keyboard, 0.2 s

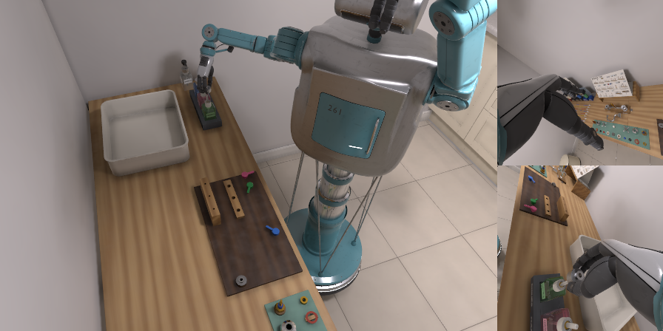R -179 941 1280, 0 100 0, -39 0 -92, 27, tips 15 24 124, 24 65 125, 6 67 126. L 215 266 556, -9 98 -16, 46 19 87, 96, tips 15 12 123, 21 -106 124, 4 -106 125. Base. Camera 1133, 0 75 66, 100 0 0

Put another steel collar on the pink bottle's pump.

R> a17 f6 w44 e4 x15
